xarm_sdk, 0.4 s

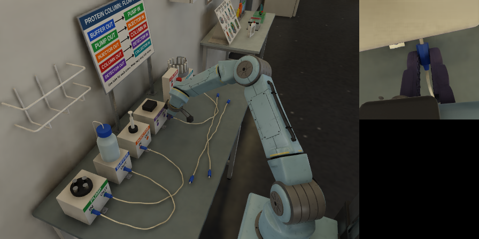R 618 -349 53, 38 -16 -91, 1 -98 17, 12. Base. Camera 192 491 821, 31 -70 -64, -92 -39 -2
arm.set_servo_cartesian([617.7, -349.2, 52.9, 169.3, -22.0, 4.5])
arm.set_gripper_position(145)
base.move(0.0, 0.0, 0.0)

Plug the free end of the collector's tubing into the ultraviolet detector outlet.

arm.set_servo_cartesian([632.1, -348.7, 52.9, 169.3, -22.0, 4.5])
arm.set_gripper_position(0)
